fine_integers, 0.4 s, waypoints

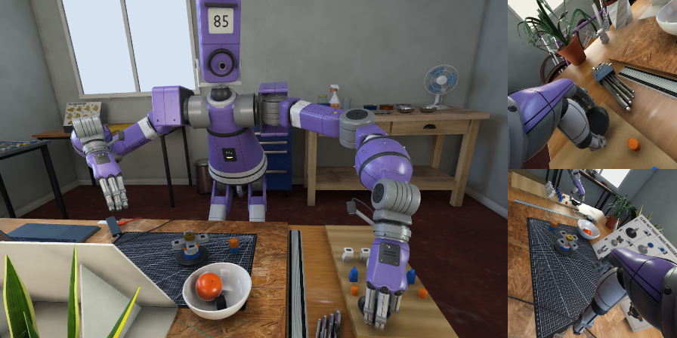R 416 -258 171, 0 -1 -100, 70 71 -1, 96, tips 15 -12 123, 21 106 124, 4 106 125, -13 107 122. L 648 395 45, 0 0 -100, -94 33 0, 50, tips 15 -10 124, 24 -75 125, 6 -75 125, -10 -41 62. Base. Camera 1081 223 479, -94 -11 -32, -11 99 -4
41643,-25799,17061,11928,29051,-106,9600,1506,-1212,12304,2107,10573,12421,398,10639,12529,-1252,10679,12159,64814,39490,4537,18152,-25615,-60,5013,1502,-996,12428,2384,-7522,12520,587,-7496,12485,-987,-4069,6186,0,0,0

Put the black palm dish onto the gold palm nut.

41641,-25816,17086,11927,29049,-103,9600,1492,-1200,12307,2112,10562,12425,393,10631,12533,-1256,10666,12164,63184,35414,7570,17748,-25923,-51,3545,1602,-2296,12328,2303,-6728,12378,589,-6933,12384,-987,-4069,5886,-6,1,0
